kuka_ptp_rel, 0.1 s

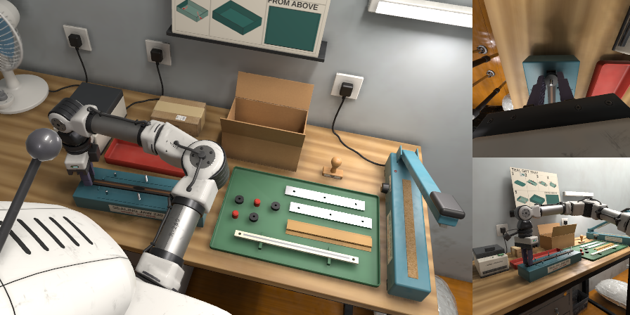R joints 13 107 -90 100 107 -87 158, 643 310 77, -1 0 -100, 95 30 -1, 24. Torso joints 504. Base. Camera 58 -219 945, 66 14 -74, 26 -97 5

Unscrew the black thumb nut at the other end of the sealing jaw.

PTP_REL {A1 -0.04, A2 -1.19, A3 1.00, A4 0.01, A5 -1.08, A6 -1.19, A7 -10.62}
GRIP(14.2)
